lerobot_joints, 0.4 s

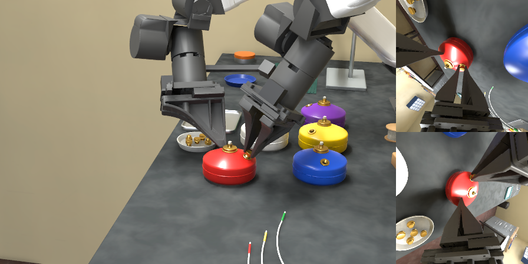R joints 28 51 56 62 52 17, 422 22 49, -17 61 -77, -19 75 64, 0. L joints 45 12 111 40 120 107, 371 56 52, 53 18 -83, -80 44 -41, 11. Camera 342 1004 454, 11 -92 -37, -99 -13 1
{"right_j1.pos": 27.8, "right_j2.pos": 51.3, "right_j3.pos": 56.4, "right_j4.pos": 62.5, "right_j5.pos": 51.6, "right_j6.pos": 16.6, "right_grip.pos": 0, "left_j1.pos": 45.1, "left_j2.pos": 11.5, "left_j3.pos": 111.5, "left_j4.pos": 40.5, "left_j5.pos": 119.8, "left_j6.pos": 106.9, "left_grip.pos": 15}

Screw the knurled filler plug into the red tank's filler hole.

{"right_j1.pos": 27.9, "right_j2.pos": 51.3, "right_j3.pos": 56.4, "right_j4.pos": 62.5, "right_j5.pos": 51.6, "right_j6.pos": 16.6, "right_grip.pos": 0, "left_j1.pos": 45.3, "left_j2.pos": 9.0, "left_j3.pos": 115.9, "left_j4.pos": 30.9, "left_j5.pos": 120.5, "left_j6.pos": 81.6, "left_grip.pos": 12}
